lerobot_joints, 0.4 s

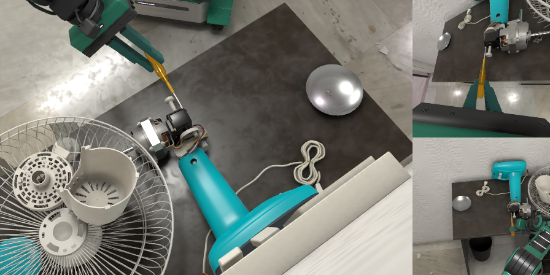R joints 4 47 9 81 -41 42 0, 949 175 54, 1 59 -80, 54 -68 -50, 17. Camera 1404 372 901, -34 -6 -94, -17 98 0
{"j1.pos": 4.2, "j2.pos": 46.9, "j3.pos": 9.3, "j4.pos": 80.7, "j5.pos": -41.4, "j6.pos": 41.7, "j7.pos": 0.5, "grip.pos": 13}

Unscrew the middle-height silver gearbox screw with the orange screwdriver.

{"j1.pos": -21.8, "j2.pos": 34.8, "j3.pos": -9.0, "j4.pos": 95.5, "j5.pos": -12.6, "j6.pos": 26.7, "j7.pos": -16.7, "grip.pos": 0}
